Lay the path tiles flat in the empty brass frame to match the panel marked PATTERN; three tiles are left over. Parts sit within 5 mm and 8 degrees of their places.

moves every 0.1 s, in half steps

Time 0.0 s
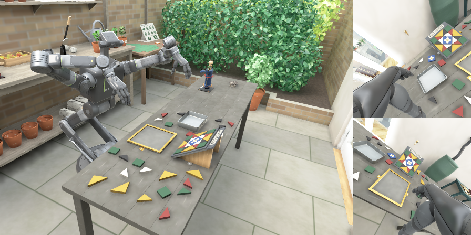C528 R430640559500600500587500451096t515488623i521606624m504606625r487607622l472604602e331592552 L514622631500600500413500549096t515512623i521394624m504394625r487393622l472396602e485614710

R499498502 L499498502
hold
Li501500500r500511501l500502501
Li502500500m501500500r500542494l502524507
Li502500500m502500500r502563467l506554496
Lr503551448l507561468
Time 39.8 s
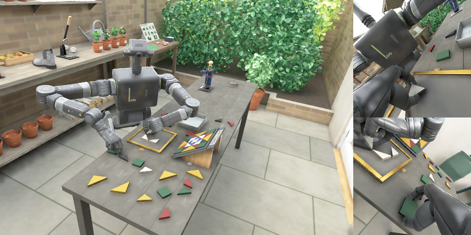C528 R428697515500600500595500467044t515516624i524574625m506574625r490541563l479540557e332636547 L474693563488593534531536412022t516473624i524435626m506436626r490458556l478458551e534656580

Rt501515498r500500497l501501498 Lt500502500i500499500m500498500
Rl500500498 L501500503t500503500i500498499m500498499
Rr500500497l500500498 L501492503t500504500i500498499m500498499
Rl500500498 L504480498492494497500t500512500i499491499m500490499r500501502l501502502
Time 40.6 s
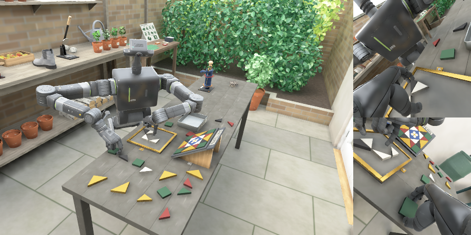C528 R428697515500600500595500467043t515515624i524574626m506574625r490541558l478541553e332636547 L476687556492599514554516417063t515493624i524415625m506414625r490460562l479461556e541647583

R502482501 L515496401476400478500r500500502e531468522
R507470507 L510498395485398483500r500500502l500500502e518476513
R515458517499502502500 L502498395492398490500r500500502e510484507
R536448539501504503500 L495498395497398498500r500500502l501500502e502486501
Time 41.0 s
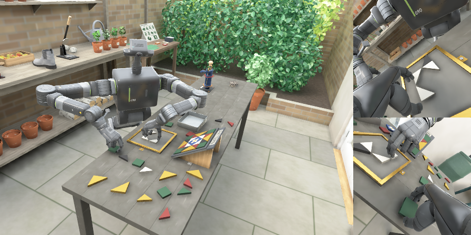C528 R429692515500600500594500467043t515515624i524574626m506574625r490542556l478542551e333635547 L478687536500600501594500467065t515493624i524413625m506413625r490460564l478461558e545642586

R559440565503508507500 L490498396497398501500e495484497
R577448585503510509500 L482498395497398501500l500500501e487478491
R583470591503510509500e583440443 L476498398498398499500e475470483
R579496586504510508500e593446443 L467498400499398502500e461458475
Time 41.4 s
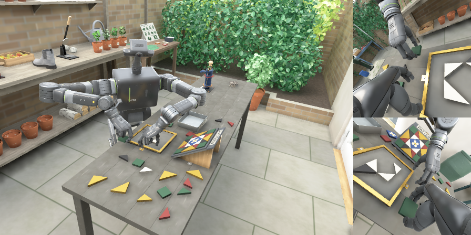C528 R441684529495600502592505462043t515515624i524574626m506574625r490542556l478542551e343626539 L476687516501600501595499532065t515493624i524413625m506413625r490460566l479461559e543638584

R572516579504508508500e598458446 L459498401499398502500e442448467
R556524563504506505500e587476455 L455502410497404501500e427440464
R539524546502504504500 L454510419498412499500
R523516526502504501500 L461514437498430499500
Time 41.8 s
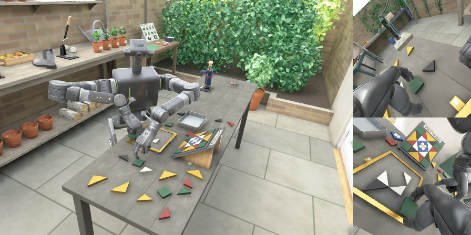C528 R452688541491599504590510458043t515515624i524574626m506574625r490542556l478542551e360620530 L468687498500600501558499581065t515493624i524413625m506413625r490460566l479461560e531628578

L472520456497450501500
R504500505 L484516477497472501500
L494508491498486499500
Rt500515498i500493499r500501500
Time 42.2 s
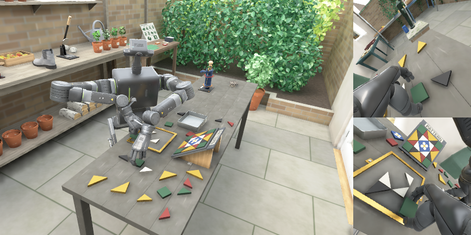C528 R454689543491599505590510457043t515515624i524574626m506574625r490542556l478542551e362620529 L464691492500600500537500593065t515493624i524413625m506413625r490460566l479461560e522626575

hold
hold
R502504501500498500500 L501512506t500495500i500504500m500503500
R503512502 L501526506t500493500i500506500m500505500
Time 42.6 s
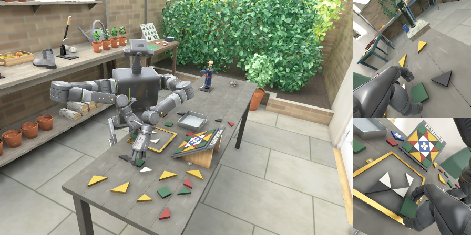C528 R454689543491599505590510458043t515515624i524574626m506574625r490543556l478542551e362620529 L464691492500600500537500593064t515493624i524414625m506413625r490460566l479461560e522626575

R503520502500498500500 L501532506i500506500
R503524502 L501526503t500495500i500506500m500505500
R501518503 L501514503t500496500i500505500m500505500e502522497
R498508503 L501506503t499501500i500505500m500505500e506522499
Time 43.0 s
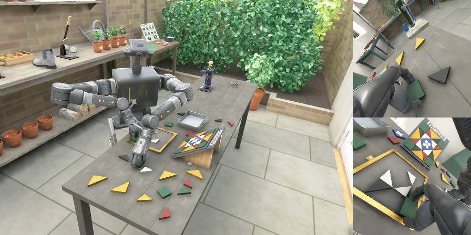C528 R454693543491599505590510458043t515515624i524574626m506574625r490543556l478542551e363623528 L464697492500600500537500593050t515486624i524422625m506420625r490460566l479461560e522629574

Li500505500m500505500
hold
Li500498500m500504500
Lm500504500
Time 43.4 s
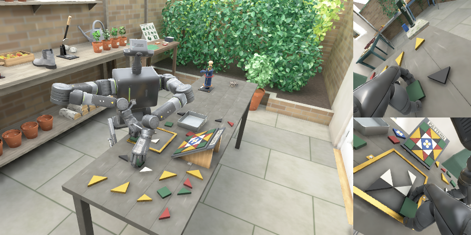C528 R454694543491599505590510458043t515515624i524574626m506574625r490543556l478542551e363623528 L464697492500600500537500593048t515488624i524425625m506425625r490460566l479461560e523631574

Lm500504500
L501500503t500498500i500499500m500499500
Lt501492500i500503500m500501500
R502500501t500508499i500496499m500496499 Lt501487499i499506500m500504499r500500497l501499498
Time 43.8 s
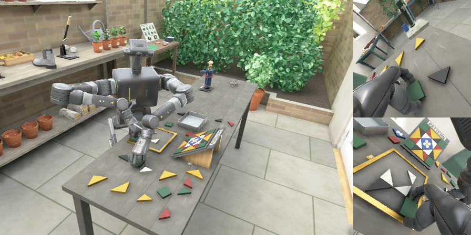C528 R454694543491599505590510458043t515515624i524574626m506574625r490543556l478542551e363623528 L464697492500600500537500593047t515487624i524423625m506426625r490460566l479461560e523631574

Rt500501500i500499500m500499500 Lt501484498i499508499m500507498
R502502501t500499500i500501500m500501500 Lt500487498r500500497l501500497
Rt500499500i500502500m500502500 Lt500486498i500507499m500509498r500500497l500500498
R501494503t500498500i500503500m500502500 Ll500500498
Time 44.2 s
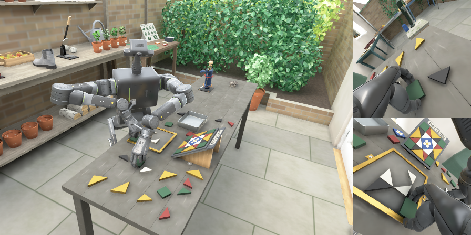C528 R454694543491599505590510458047t515513624i524575625m506575625r490543556l478542551e363623528 L464697492500600500537500593044t515484624i523425625m506426625r490460562l479461556e523631574

R501488503t500498500i500504500m500503500 Lr500500497l500500498
R493476500500498500500t500493500i500511500m500510500r500500503l500499503 L502494504r500500497l501499498
R479464495498494499500m500511500r500499504 L502484504
R451460486498488496500m500508500r500498507l501498506 L500470514500508500500r500499497l500499498
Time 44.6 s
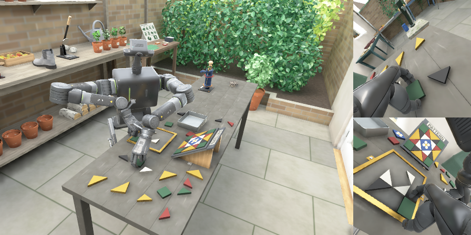C528 R452691542491599505591510460061t514508624i524585626m506584625r490542558l478541553e360622530 L465696492500600500537500593043t515485624i524426625m506426625r491460559l479460554e523631574

R418468475497478493500i499502500e380524568 L494456530500518500500
R392482466497472493500t501500500r500501503l500500503e357548591 L486448566500540500500
R382492462497468491500r500500502l500500502e366568606 L476440608500566500500r499499499l500499498
R390498465497468491500r500500502l500500502 L469448639499586502500
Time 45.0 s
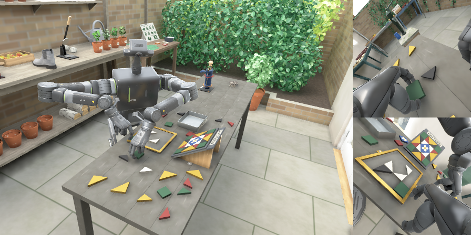C528 R434686536496600502597505475065t515506624i524587626m506587625r490542564l478540558e335630545 L462688503501600500558499582043t515485624i524426625m506426625r490459557l479459552e530627578

R401500468497470493500r500499502 L461468651501594503500e560524529
R421502474498476496500 L453490652502598501500r500498499e537538516
R443506480499484497500 L445498649502600501500e515540503
R468510490498490499500 L439498648502600501500e494540491
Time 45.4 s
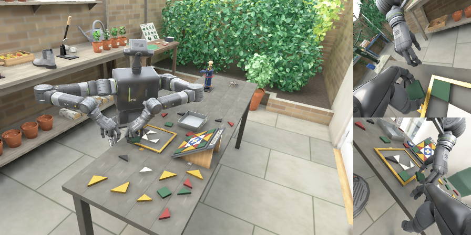C528 R419687530500600501600500490065t515506624i523587626m506587625r490541565l478540559e323640559 L453684530500600499594500533043t515485624i524426625m506426625r490457556l478458551e539632582

R485506497 L434498644502598501500e475536480
L426498641502598501500e451532469
L419500638502598501500e431528459
L412496634502598501500e408526453
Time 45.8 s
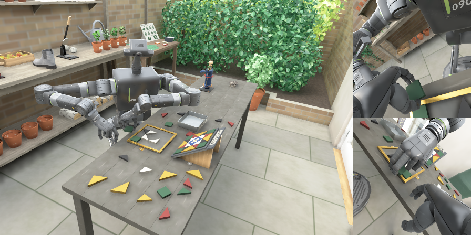C528 R416688529500600500600500492065t515506624i523587626m506587625r490541565l478540559e322641561 L440684556500600499596500470043t515485624i524426625m506426625r490457556l478458551e532638578

L407498630505598503500e387516453
L408502619507592507500e378508459
L414512603512582511500e378520469
L431520581516566511500e393540479
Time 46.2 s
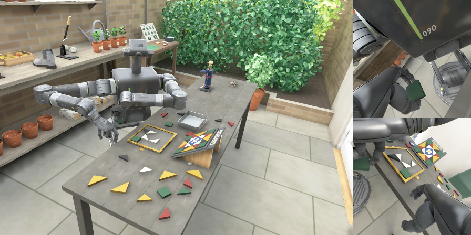C528 R416688529500600500600500492065t515506624i523587626m506587625r490541565l478540559e322641560 L422685579497600504561505421043t515485624i524426625m506426625r490457556l478458551e511641570

L452522555516546511500e422548490
L475516529513526509500
L489508512
hold
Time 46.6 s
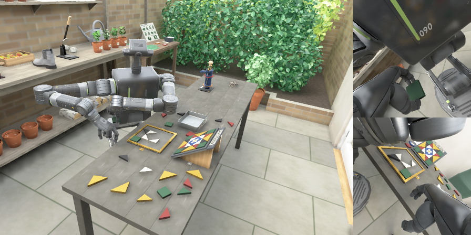C528 R416688529500600500600500492065t515506624i523587626m506587625r490541565l478540559e322641560 L415688586493599514542515410043t515485624i524426625m506426625r490457556l478458551e501648568

hold
hold
B501500503
B502501512
B504502525
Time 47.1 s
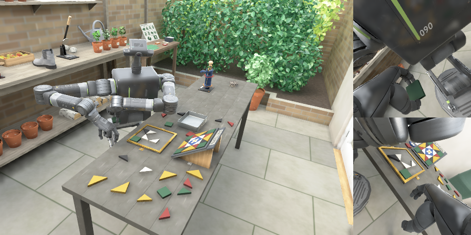C528 R418688529500600500600500493065t515506624i523587626m506587625r490541565l478540559e323641559 L415688586493599514543515411043t515485624i524426625m506426625r490457556l478458551e502648569

B506503538
B509504550
B511505560
B512505568
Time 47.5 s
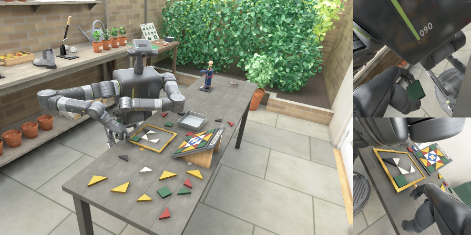C528 R436688525500600500600500507065t515506624i523587626m506587625r490541565l478540559e338641542 L426688581491599513555515418043t515485624i524426625m506426625r490457556l478458551e514648576

B512506574
B513506579
B513506580
B513506579
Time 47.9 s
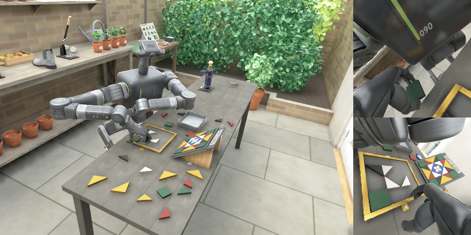C528 R466688524500600500596500529065t515506624i523587626m506587625r490541565l478540559e367641519 L444688576488599510572515432043t515485624i524426625m506426625r490457556l478458551e530648591

B513507576
B512506569
L499498504 B511505562
B509504552
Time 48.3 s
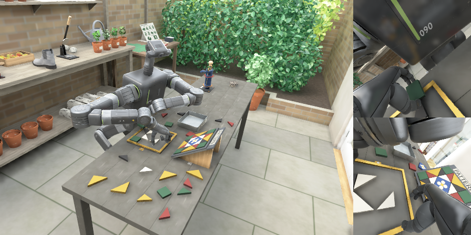C528 R493688529500600500588500548065t515506624i523587626m506587625r490541566l478540559e397641504 L461688576486599508584516448043t515485624i524426625m506426625r490457556l478458551e543648608

B507503540
B504502528
B502501515
hold
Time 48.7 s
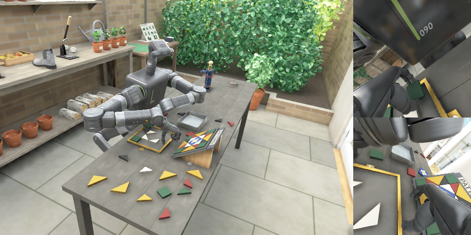C528 R505688533500600500583500555065t515506624i523587626m506587625r490541566l478540559e411641499 L468688577486599507588516456043t515485624i524426625m506426625r490457556l478458551e547648616

hold
hold
hold
R500496500500502500500
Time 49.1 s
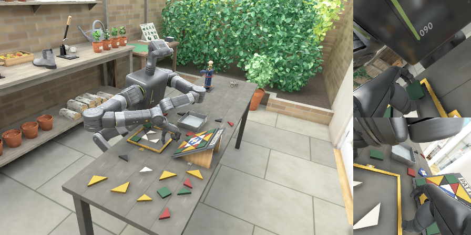C528 R504688533500600500583500555065t515506624i523587626m506587625r490541566l478540559e411641499 L468688577486599507588515456043t515485624i524426625m506426625r490457556l478458551e547648616

R493492485500508500500 L504504505499494497500
R482488463500520500500 L505512506499490497500
R469488422500540500500 L505522506499490497500
R458494386500558500500 L502524504
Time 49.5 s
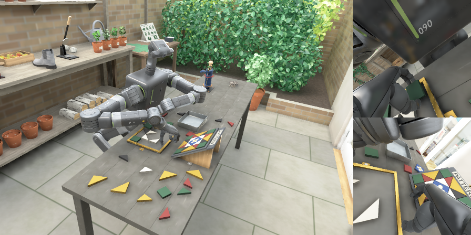C528 R502687526500600500589500545065t515506624i523587626m506587625r490541566l478540559e405644502 L469691577487599506590514460043t515485624i524426625m506426625r490457556l478458551e548648617

R456496360500570500500 L501518503
R462498352500574500500e452536535 L499510502
R473498353499572502500e476520517
R483498352499572502500e495506504
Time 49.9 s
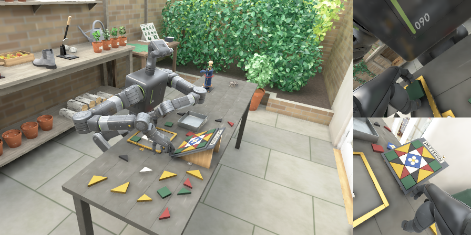C528 R495687499501600501600499500065t515506624i523587626m506587625r490541566l478540559e395650508 L469693577487599506591514460043t515485624i524426625m506426625r490457556l478458551e548650618

R493498349499572502500e510492492
R503496349497572501500
R513496351497572501500
R522498352497572501500
